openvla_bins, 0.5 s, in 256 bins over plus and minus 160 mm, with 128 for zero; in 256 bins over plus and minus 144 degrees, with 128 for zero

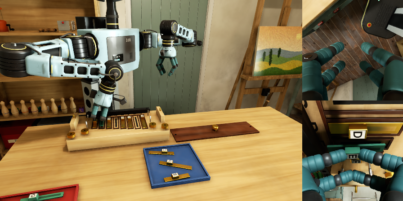R -227 79 759, -38 87 32, 19 41 -89, 13, tips 19 -14 107, 19 15 108, -19 4 106, -19 -5 107. L 83 -150 969, -1 92 40, -92 -16 36, 26, tips 19 21 131, 19 -21 131, -19 -21 131, -19 20 131. Base. Camera 442, 1 -92 -40

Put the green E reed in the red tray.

127 113 123 128 128 128 0 128 122 134 128 136 138 128 135 138 128 120 138 128 128 128 128 128 128 60 128 128 128 128 128 128 128 128 128 128 128 128 128 128 128
